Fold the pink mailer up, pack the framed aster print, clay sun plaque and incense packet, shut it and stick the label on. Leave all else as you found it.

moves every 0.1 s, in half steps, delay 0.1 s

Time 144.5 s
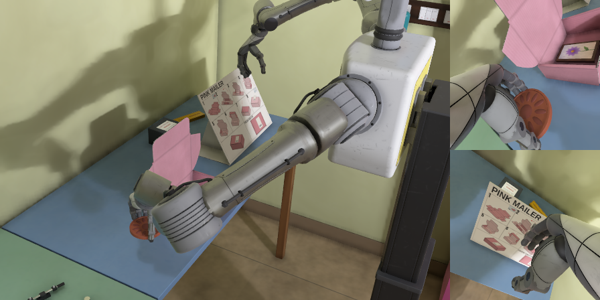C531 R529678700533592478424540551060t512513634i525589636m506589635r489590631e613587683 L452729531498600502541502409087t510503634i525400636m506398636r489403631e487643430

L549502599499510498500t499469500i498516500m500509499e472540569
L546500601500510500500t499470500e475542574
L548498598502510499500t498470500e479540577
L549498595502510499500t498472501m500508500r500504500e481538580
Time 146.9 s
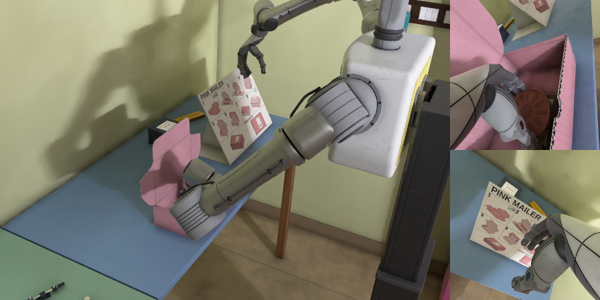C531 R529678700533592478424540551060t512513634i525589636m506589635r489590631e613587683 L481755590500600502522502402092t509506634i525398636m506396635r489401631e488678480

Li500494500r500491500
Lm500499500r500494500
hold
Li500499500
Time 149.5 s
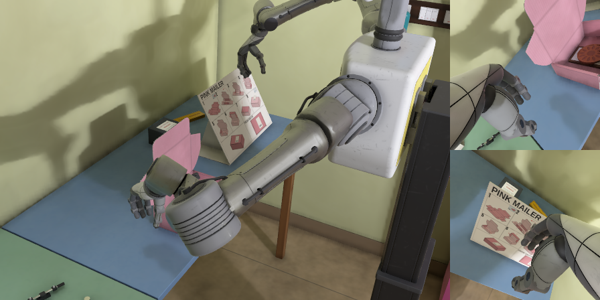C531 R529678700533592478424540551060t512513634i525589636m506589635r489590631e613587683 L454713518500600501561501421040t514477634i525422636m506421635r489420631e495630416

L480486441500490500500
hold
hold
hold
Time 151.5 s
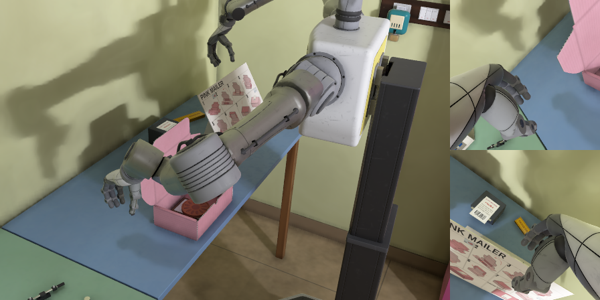C531 R497678732535592481420540544060t512513634i525589636m506589635r489590631e585587719 L435709528500600500574500433040t514478634i525421636m506421635r489420631e494621438

B516486506
hold
hold
hold
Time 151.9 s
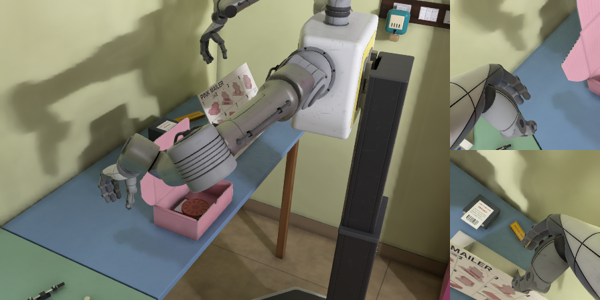C531 R492678737536592481419540542060t512513634i525589636m506589635r489590631e578587728 L432709532500600500575500434040t514478634i525421636m506421635r489420631e493621445

hold
hold
hold
hold
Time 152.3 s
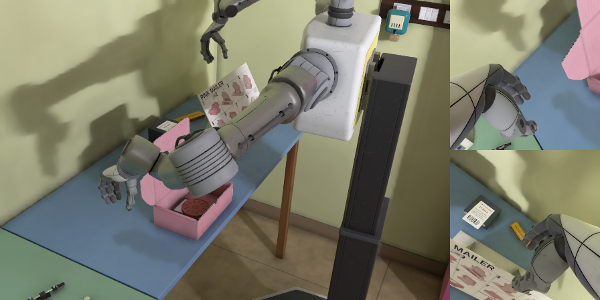C531 R492678736535592481419540543060t512513634i525589636m506589635r489590631e578587728 L432709531500600500575500434040t514478634i525421636m506421635r489420631e492622445

hold
hold
hold
R508516494t500502500i500498500m500497500r500498500
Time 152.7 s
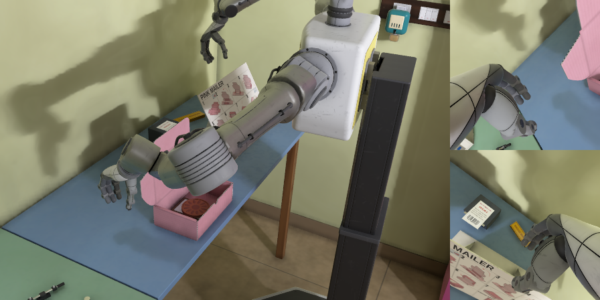C531 R492678736535592481419540543060t512513634i525589636m506589635r489590631e578587728 L433709531500600500575500434040t514478634i525421636m506421635r489420631e492621445

R515534490t501505500i500495500m500495500r500495500
R521542489m500495500
R523540488500498500500t501504500i500495500m500495500r500495500
R523538488t501504500i500496500m500496500r499496500
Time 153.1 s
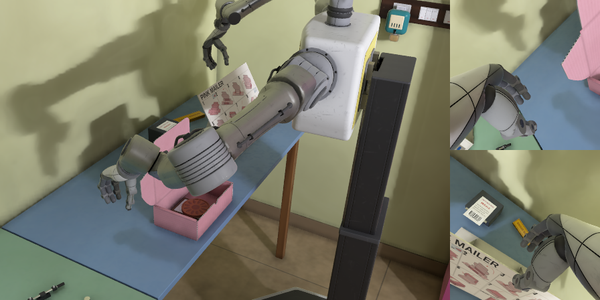C531 R495685734536592481419540542051t513517634i525584636m506584635r489585631e579589728 L432709532500600500575500434040t514478634i525421636m506421635r489420631e492622445

R520536487m500499500r499494500
R519534488t501515498i499491499m500496499r500494500
R518532491t500501500i500497500m500497500r500498500
R516530492t500501500i500496500m500494500r500497500
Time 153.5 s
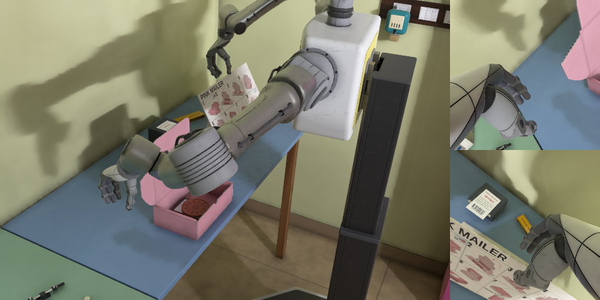C531 R499693732536592482419540542036t515526633i524577635m506580635r489579631e580592729 L433709531500600500575500434040t514478634i525421636m506421635r489420631e492621445

R514526493t500501501i501496500m500492500r500495500
R516524492i500495500m500495500
R514520493i500495500m500495500r500495500
Rt501504500i500496500m500496500r500496500
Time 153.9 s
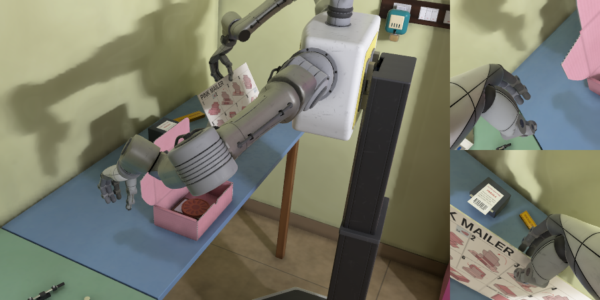C531 R502699730536592482419540542029t515527634i525573635m506573635r489574631e581594730 L433709532500600500575500434040t514478634i525421636m506421635r489420631e492622445

R504502498t500502500i500499500m500499500
Rt501516496i499492498m500496499r500498500
Rt500501500i500499500m500499500r500498500
Rt500501500i500497500m500496500r500495500
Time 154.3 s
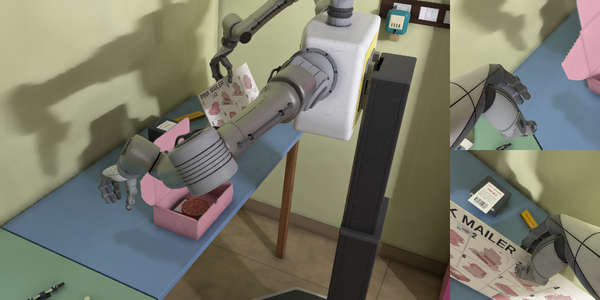C531 R502700730536592482419540542015t516536633i524566634m506569635r489570631e581595730 L433709531500600500575500434040t514478634i525421636m506421635r489420631e492622445

Rt500498502i501498501m500496501r500495500
Rt500502501r500494500
Rt501503500i500496500m500495500r500494500
Rt501505500i500495500m500494500r500494500
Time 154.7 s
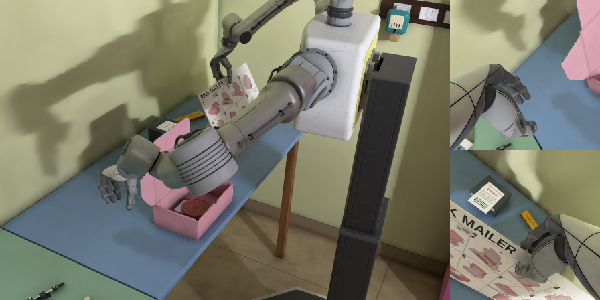C531 R502700730536592482419540542013t516535634i525564635m506565636r489564632e581595730 L433709532500600500575500434040t514478634i525421636m506421635r489420631e492622445

Rt501505500i500495500m500494500r500494500
Ri500495500m500495500r500499500
Rt501504500i500495500m500495500
Rt501504500i500496500m500499500
